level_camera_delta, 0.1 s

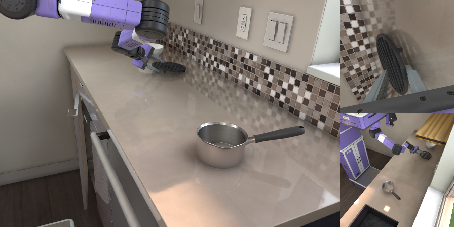R -40 416 1411, 58 53 62, -41 85 -34, 40. Camera 452, 2 43 90, 100 -4 0

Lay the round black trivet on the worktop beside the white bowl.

R499502499493500509499
